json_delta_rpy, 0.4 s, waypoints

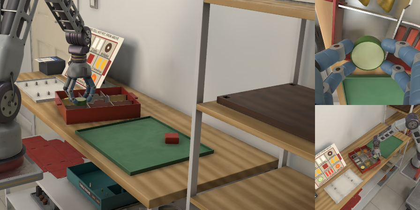R 714 268 95, 0 -1 -100, 100 2 0, 38, tips 19 -27 146, 18 27 146, -18 28 147, -18 -27 147. Base. Camera -50 -1326 657, 55 77 -31, 82 -57 4

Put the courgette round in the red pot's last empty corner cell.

{"arm": {"position": {"x": -4.8, "y": 13.7, "z": 0.0}, "rotation": {"roll": 0.6, "pitch": 0.1, "yaw": 0.3}, "grip": 0.28, "thumb": {"thumb_x": 0.0, "thumb_y": 0.8, "thumb_z": -0.8}, "index": {"index_x": 0.0, "index_y": -1.0, "index_z": 0.0}, "middle": {"middle_x": 0.0, "middle_y": -1.3, "middle_z": -0.4}, "ring": {"ring_x": 0.0, "ring_y": 2.2, "ring_z": -0.9}}, "base": {"forward": 0.0, "left": 0.2, "turn_left": 0.0}}
